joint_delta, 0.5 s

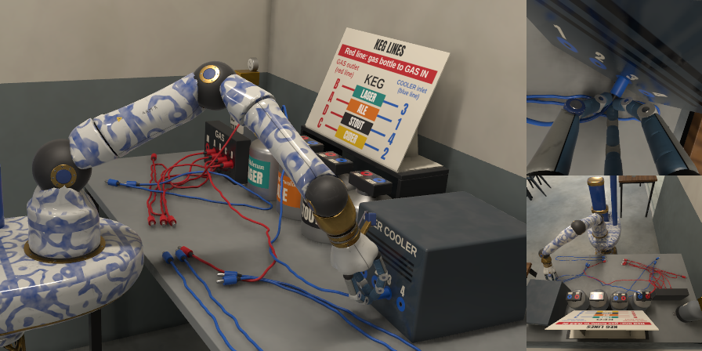R joints 10 57 -51 89 85 55 -2, 570 -357 828, 49 -2 -87, -4 -100 0, 4, tips 0 -12 147, 0 6 145, -12 3 147. Torso joints 466. Base. Camera -213 -1285 1478, 46 82 -33, 88 -47 6

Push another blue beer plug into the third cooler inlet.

R500500500501499500500520t500493499i518504501m495506499 B500500500
